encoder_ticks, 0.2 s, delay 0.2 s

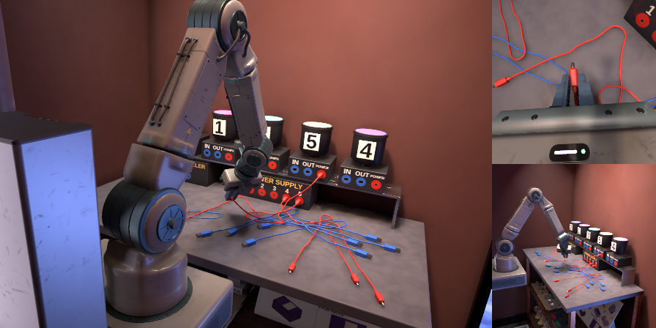R joints 7 26 -1 127 -103 -33 50, 526 58 75, 34 48 -81, 81 -59 -1, 12. Torso joints 512. Base. Camera -385 -375 502, 88 37 -30, 41 -91 6
2127,2339,2042,3494,875,1675,2619,12,512,0,0,2048

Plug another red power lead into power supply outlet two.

2110,2344,2076,3496,1208,1841,2581,0,511,0,0,2048
